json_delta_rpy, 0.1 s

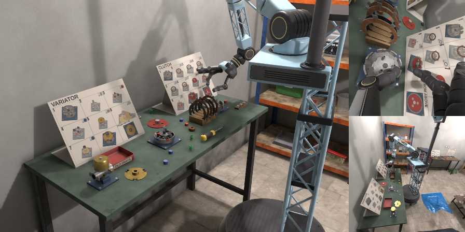R 495 -300 131, 54 53 -66, 84 -23 50, 31, tips 0 -29 176, 30 122 160, 0 26 178, -30 124 157. Camera -128 1570 832, 38 -82 -42, -91 -42 0

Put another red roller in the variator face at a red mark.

{"arm": {"position": {"x": -9.9, "y": -15.0, "z": -6.4}, "rotation": {"roll": 2.5, "pitch": 3.2, "yaw": -6.8}}}
